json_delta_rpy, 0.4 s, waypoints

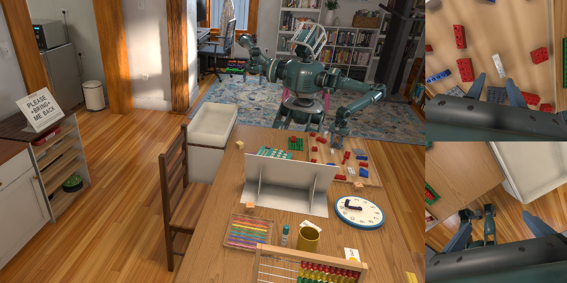R 321 -266 1055, 0 0 -100, 0 -100 0, 110. L 430 377 814, -1 -1 -100, -24 -97 1, 45. Base. Camera 2262 609 1768, -74 -46 -49, -53 85 1

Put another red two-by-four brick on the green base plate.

{"right": {"position": {"x": 0.0, "y": 0.1, "z": -0.1}}, "left": {"position": {"x": 1.9, "y": 80.0, "z": -20.1}, "rotation": {"roll": 0.4, "pitch": -0.2, "yaw": 16.9}}, "base": {"forward": 0.0, "left": -0.1, "turn_left": 0.0}}
